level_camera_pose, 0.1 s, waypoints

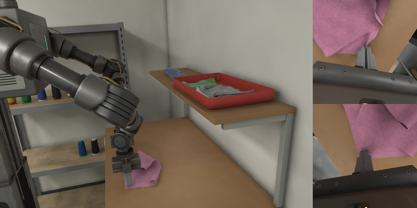R -154 578 784, 0 100 0, 98 0 22, 0. L -200 578 990, 0 100 0, -98 0 -22, 2. Base. Camera 592, -2 30 95, 100 7 0
R462644446500600500598500522000 L450645498500600500402500478002 B500500500

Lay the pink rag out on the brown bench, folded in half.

R461644446502600500598498521021 L450645498500600500402500479005
